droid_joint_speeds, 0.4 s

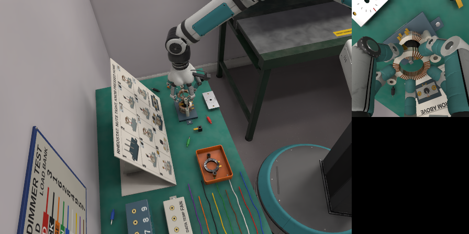R joints 0 55 74 -1 53 -21, 699 0 106, -5 -2 -100, 93 37 -5, 48, tips 0 -30 146, 30 -9 145, 20 27 147, -20 27 146, -29 -10 146. Torso joints 753. Camera 555 717 884, 16 -60 -78, -98 -17 -7

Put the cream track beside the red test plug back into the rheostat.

[0.00, 0.05, -0.02, 0.00, -0.02, 0.00, 0.79, 0.000, 0.000, 0.000, 0.000, 0.000, 0.000, 0.000, 0.000, 0.000, 0.000, 0.000, 0.000, 0.000, 0.000, 0.000, 0.000]
